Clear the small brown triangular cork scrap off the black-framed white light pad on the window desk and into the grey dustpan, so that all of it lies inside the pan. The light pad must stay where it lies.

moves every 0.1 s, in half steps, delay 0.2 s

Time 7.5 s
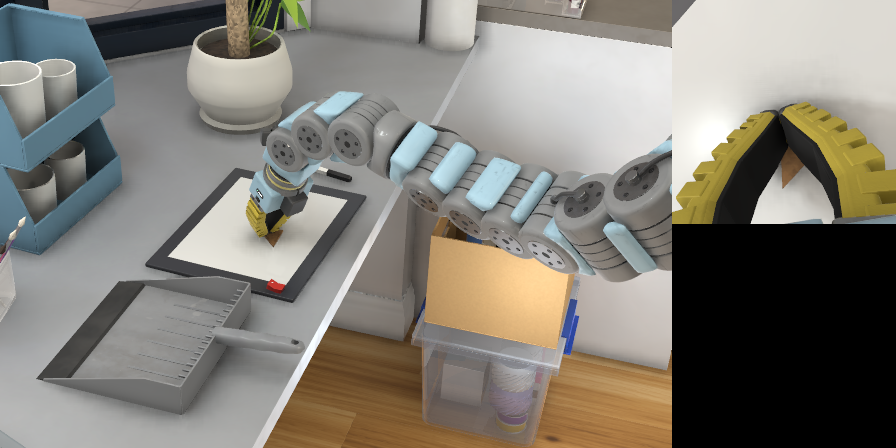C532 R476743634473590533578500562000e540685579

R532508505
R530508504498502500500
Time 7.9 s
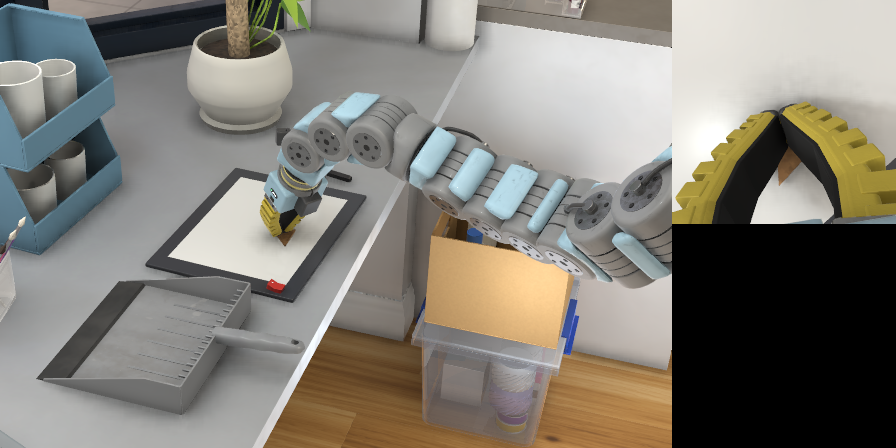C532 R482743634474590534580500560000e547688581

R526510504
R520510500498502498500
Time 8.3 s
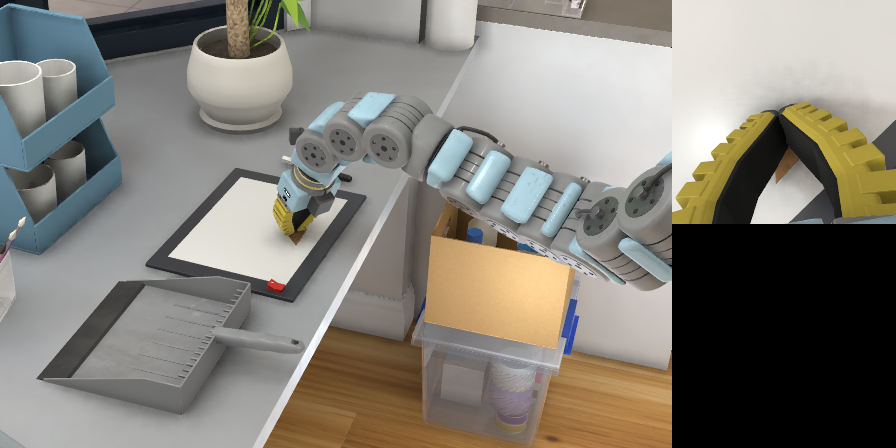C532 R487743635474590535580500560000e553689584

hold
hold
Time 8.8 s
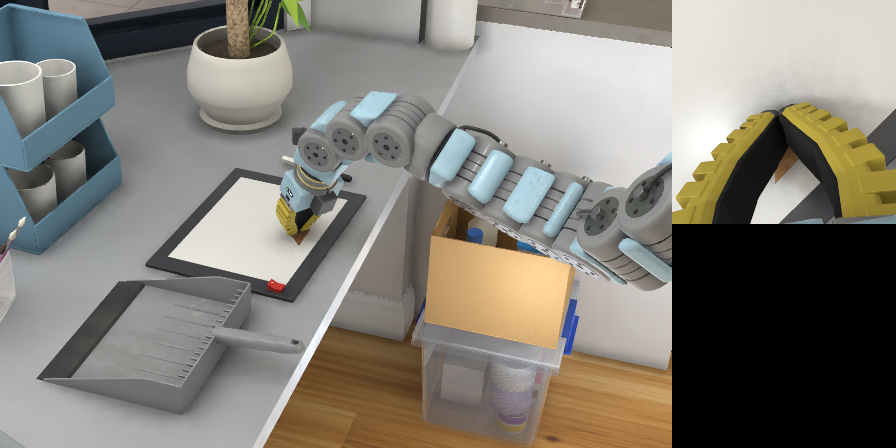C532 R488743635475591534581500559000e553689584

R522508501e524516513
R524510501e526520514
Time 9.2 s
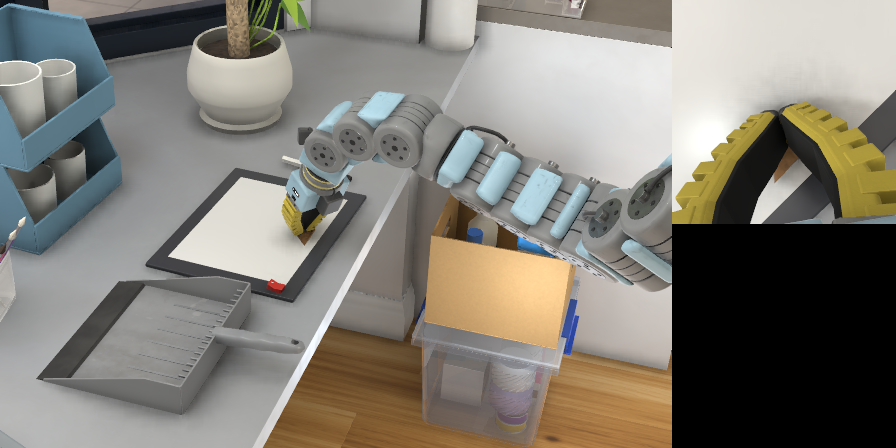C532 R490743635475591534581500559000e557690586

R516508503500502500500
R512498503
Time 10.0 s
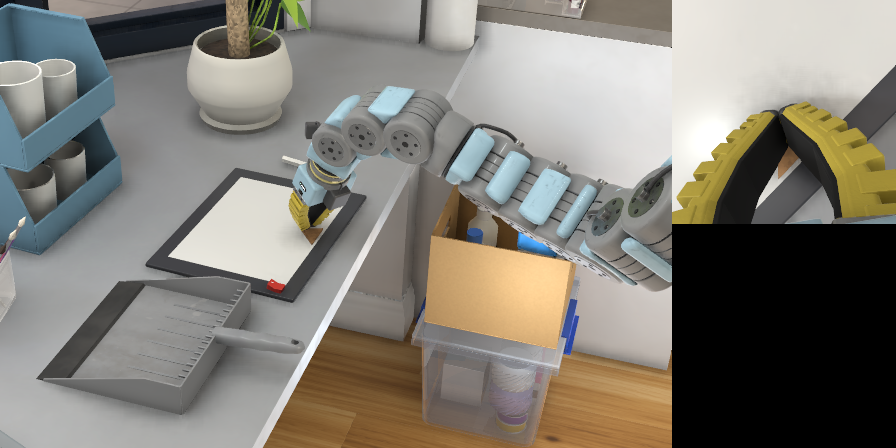C532 R492740635475590535581500558000e558690587

hold
hold
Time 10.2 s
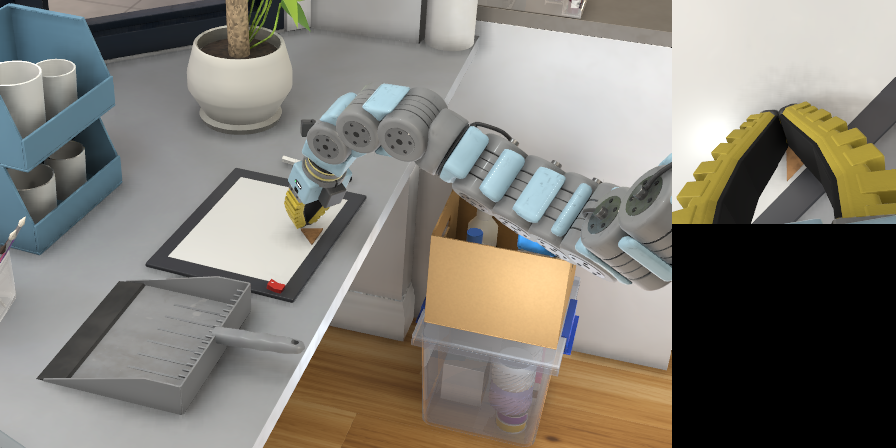C532 R491739636475591535581500558000e557689587

hold
R502502500
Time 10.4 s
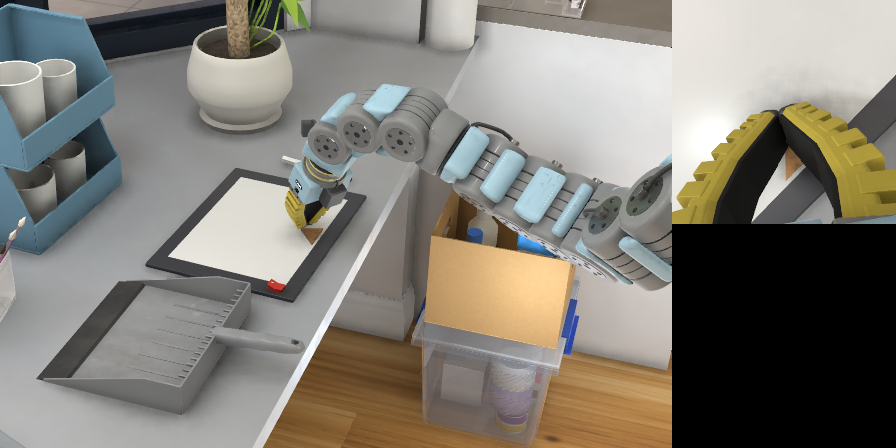C532 R491739636475590535581500558000e557689587

hold
hold
hold
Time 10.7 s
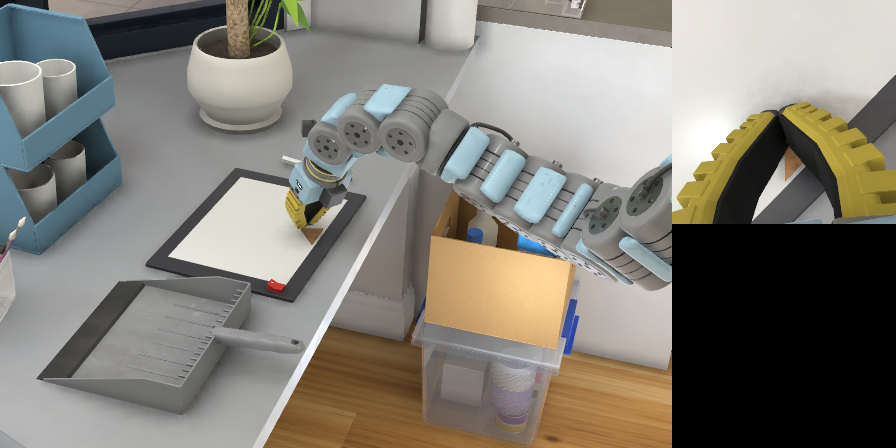C532 R491740636475590535581500558000e558689587

R502510500
R502518500
R502518500
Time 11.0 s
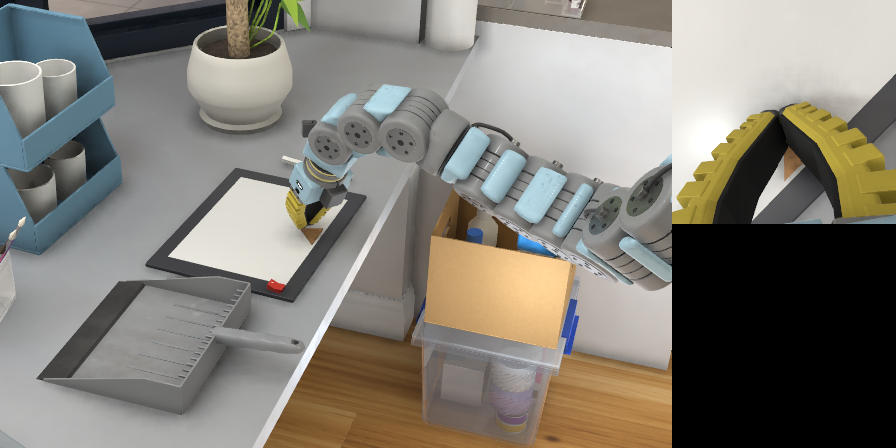C532 R491740636475590535581500558000e558689587

R500512500
R504508501
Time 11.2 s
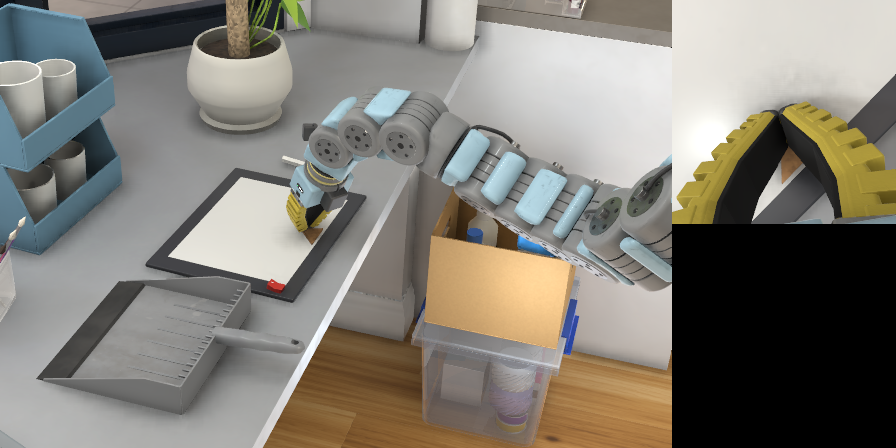C532 R492742636475591535581500558000e558691587

R510510500
R520510500
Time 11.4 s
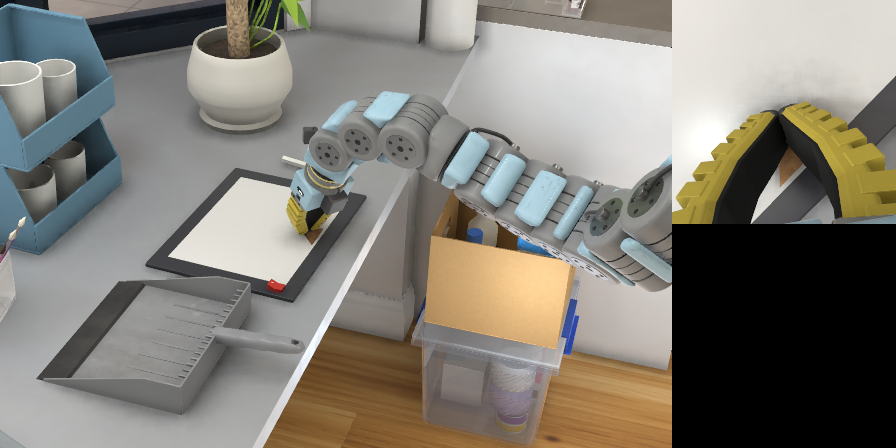C532 R492743636475591535581500558000e558691587

R528510502
R530510503
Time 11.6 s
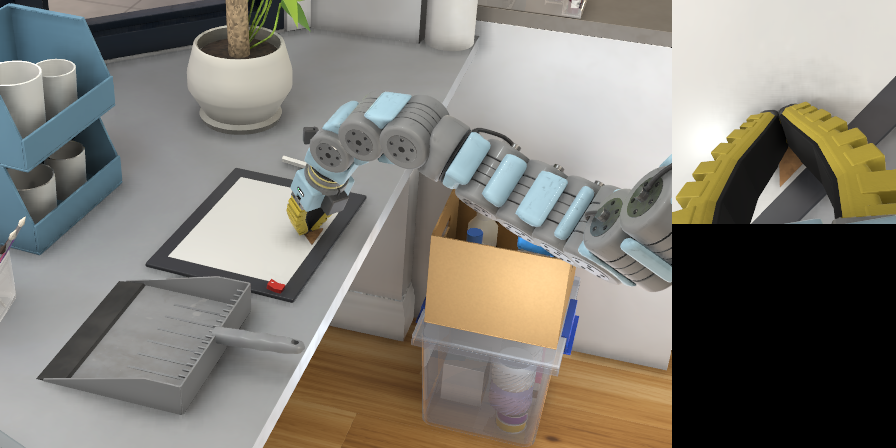C532 R492743636475590535581500558000e559692587

R530510503
R524510501
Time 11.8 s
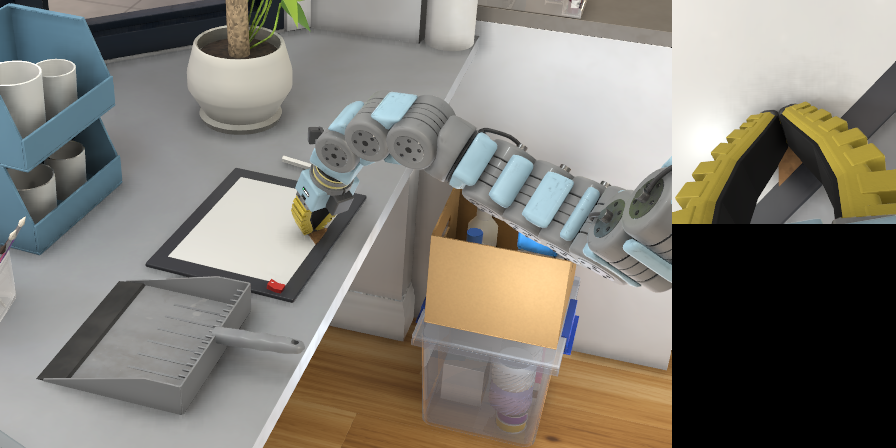C532 R494743636475590535581500559000e562692588

R518508500
R514500501
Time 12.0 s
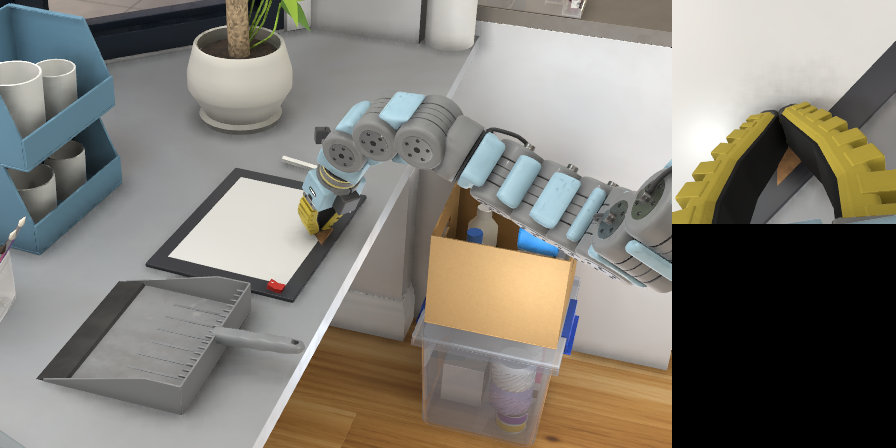C532 R497743636475590535581500558000e565692589

R508490500
R498484502
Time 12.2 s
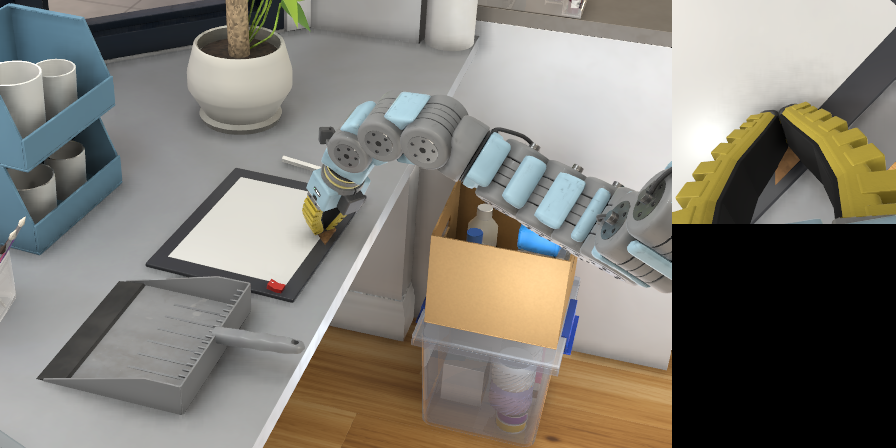C532 R498743636475590535581500559000e566693589

R492484500
R494490501
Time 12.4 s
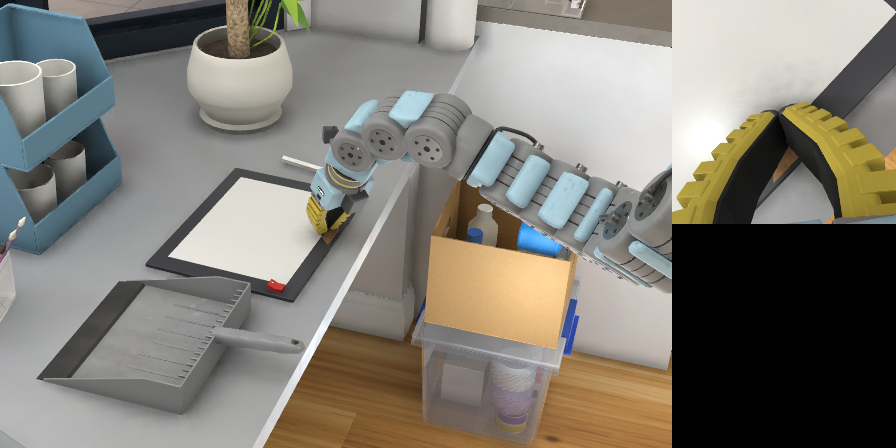C532 R500742636475591535581500558000e567692590

hold
R500500500
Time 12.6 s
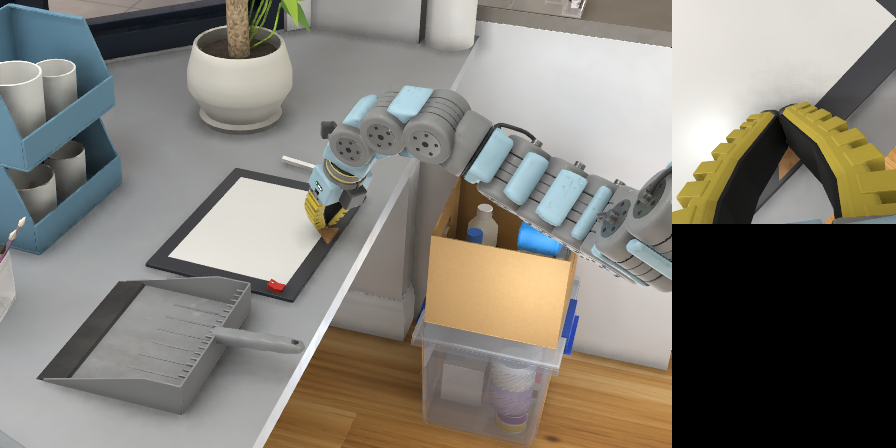C532 R499740636475590535581500558000e566691590

hold
hold
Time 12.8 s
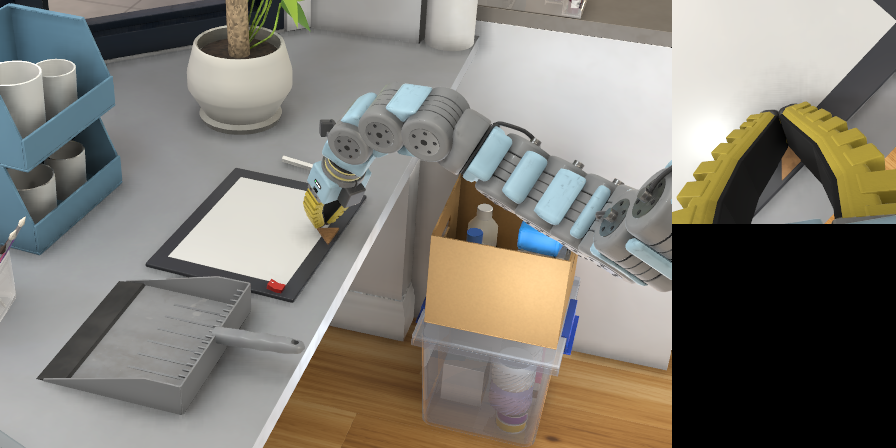C532 R498740636475590535581500558000e566691590

hold
R500510500
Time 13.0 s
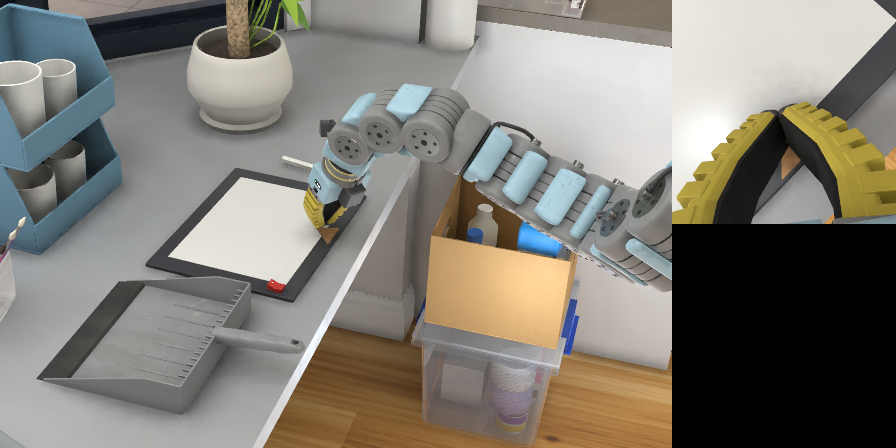C532 R498740636475590535581500558000e566691590

R500520500
R500518500
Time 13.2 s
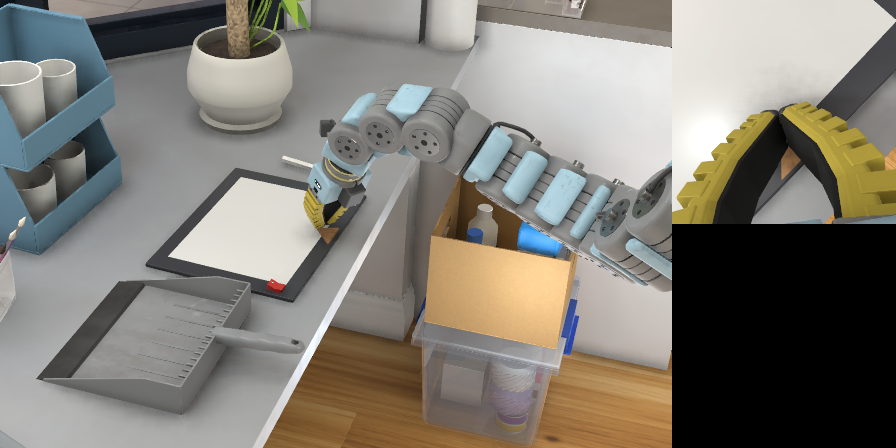C532 R498740636475590535581500558000e566691590

R500512500
R504508499
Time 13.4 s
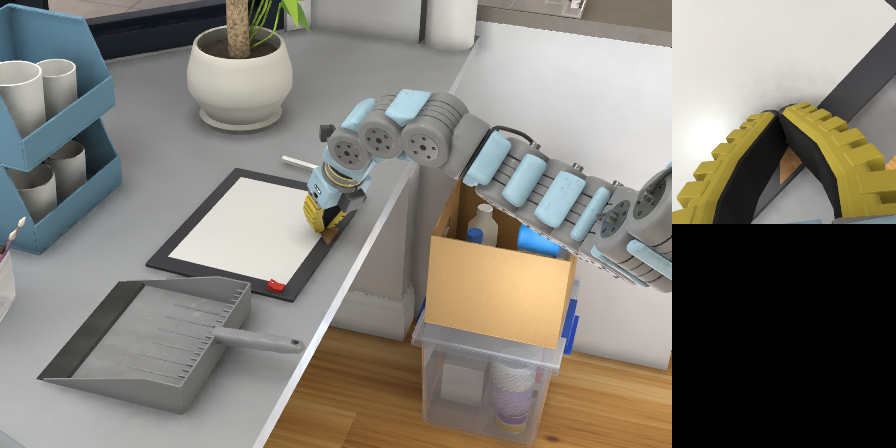C532 R498742636475591535581500558000e566692590

R513510499
R520510500498498500500
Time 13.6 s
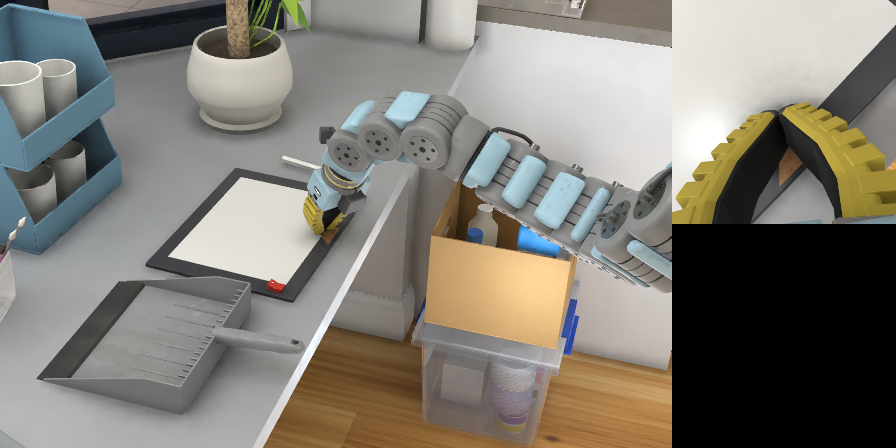C532 R498743636475590535581500558000e566692589

R526510502
R530510503500498500500
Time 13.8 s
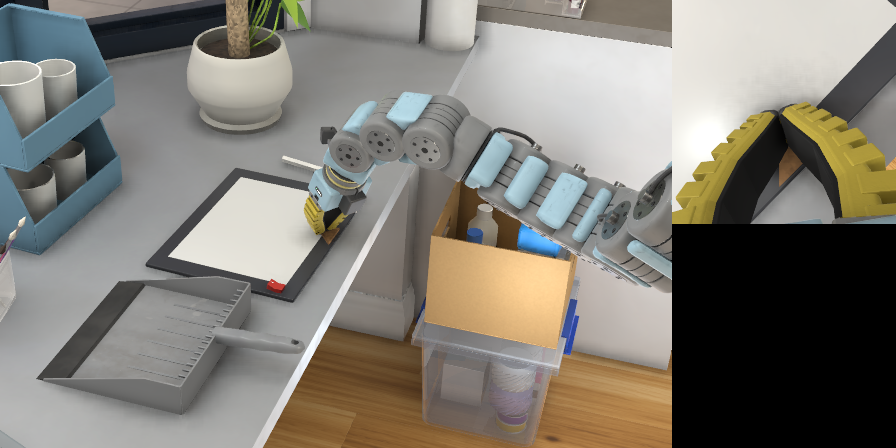C532 R499743636475590535581500559000e567693590

R529510500500496498500
R524510501
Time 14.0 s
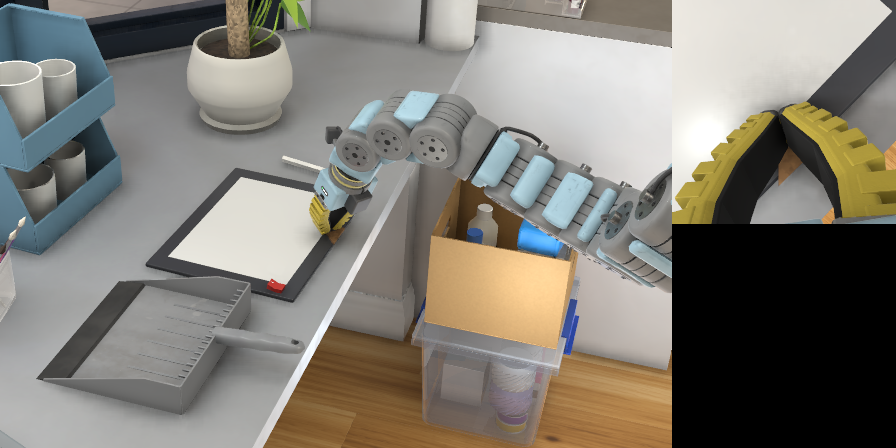C532 R501743636474590534580500559000e569693591

R516508500498500500508
R512500501498500500500
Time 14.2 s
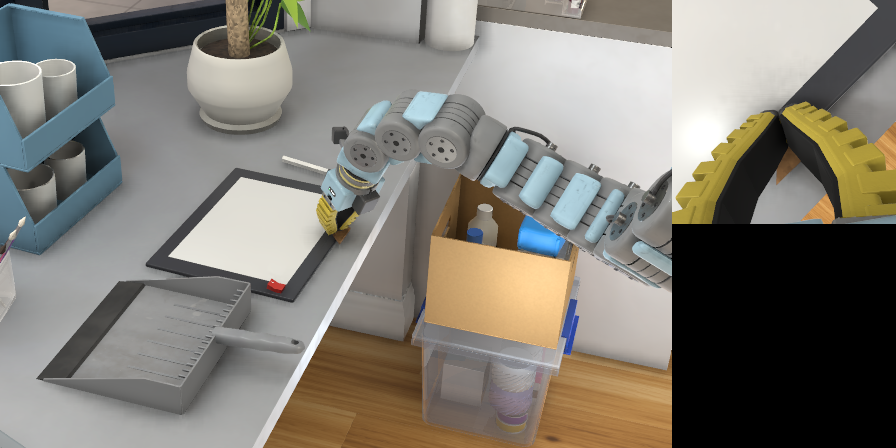C532 R504743637474590534579500561000e572693591

R508490500498500500513
R502486500500508502500
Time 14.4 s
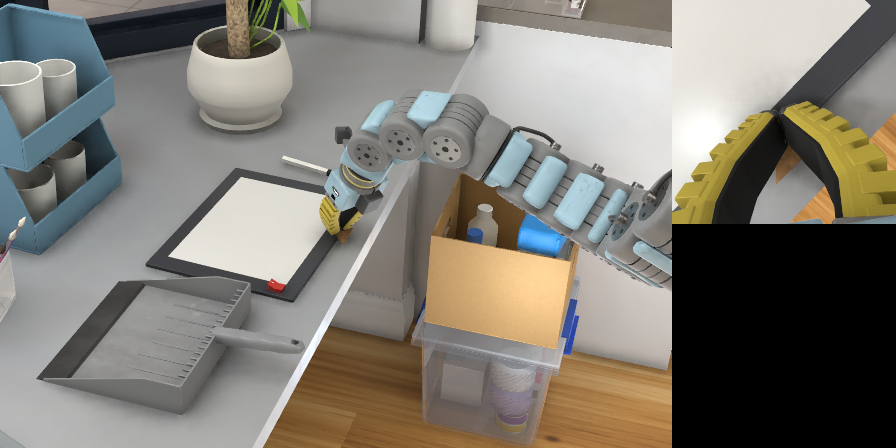C532 R505743637474590534579500561009e574693592

R500490502499516504503
R500492500497524505500
